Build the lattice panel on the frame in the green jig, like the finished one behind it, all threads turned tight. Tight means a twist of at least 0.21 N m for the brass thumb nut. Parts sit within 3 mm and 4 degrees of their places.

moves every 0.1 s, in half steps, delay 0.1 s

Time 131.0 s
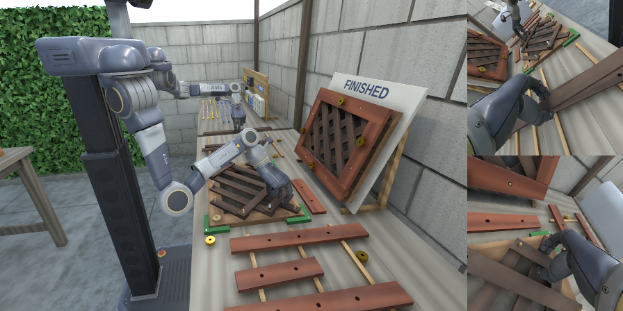C526 R535622418504600504579500439039t514520624i524573626m506573625r490542558l478541552e453597386 L501609563500600501479499598026t516475624i524434626m507434625r490457556l478458550e425553578

R490418482499478498500r500499504e518486475 L504496377497476499500e481524491
R483420466498460501500r499501503l500500503e492492471 L505498374497476499500e492522491
R475434452496444502500r500500502l500500502e468498466 L504498377500476500500e503518492
R469446443496434502500r500500502l500500502e454500463 L504498377500476500500e514516492
R469452442496428500500e457496460 L504496377499476498500e525514492
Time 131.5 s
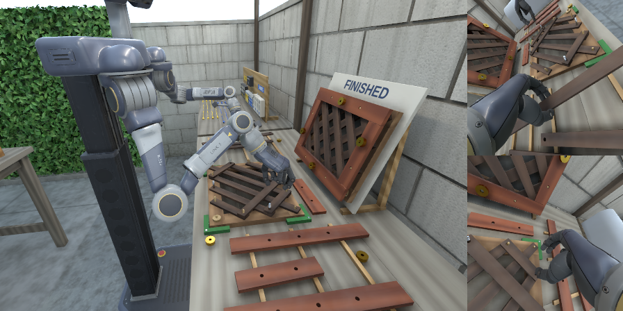C526 R531602410502600503595499470041t514519624i524574626m506575625r490541564l478540558e453595378 L503608529500600501457499590026t516475624i524434626m507434625r490457556l478458550e421558576

R471456443494428501500r500499501 L504498377497476499500e539514490
R473462446494436502500r500499501 L505498378498476501500
R479472461499452503500 L505498378500476500500
R486482478501470502500r500500501 L505498378499476498500
R493492490500486500500 L505498378497476499500
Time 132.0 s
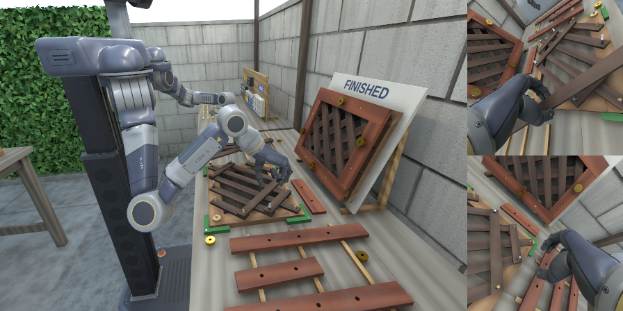C526 R525592396501600500597499526041t514519624i524574626m506575625r490540565l478539559e445591367 L504608495500600501439500579026t516475624i524434626m507434625r490457556l478458550e433562573

L506498380500476500500
L505500383500476500500
L505500389499476498500
L504506412499480498500
R496498502 L500514439499486498500e535516448
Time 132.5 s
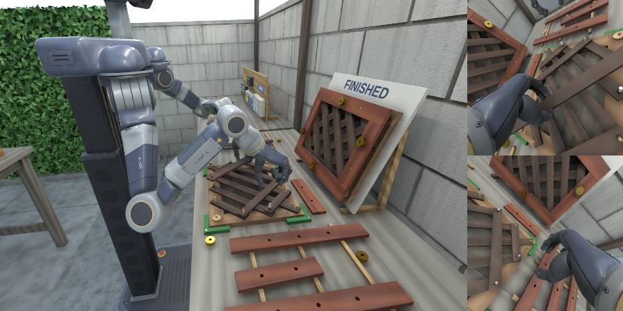C526 R524592395501600500596499529041t514519624i524574626m506575625r490540566l478540559e445591366 L506609463500600500423500564026t516475624i524434626m507434625r490457556l478458550e456573554

L498522470
L499526492
L498518501
L499508503
hold
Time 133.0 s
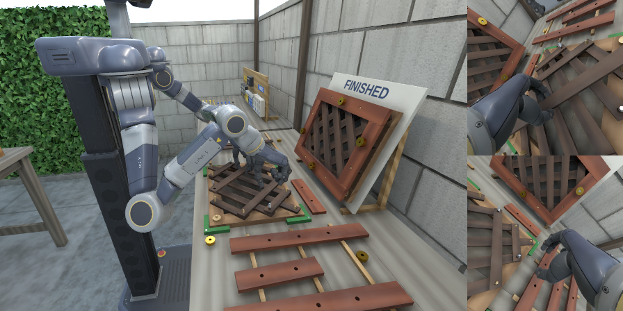C526 R524592396501600500596499529041t514519624i524574626m506575625r490540566l478540559e445591366 L506614457500600500420500560026t516475624i524434626m507434625r490457556l478458550e460577546

hold
hold
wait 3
R497498503 L497500503
hold
hold
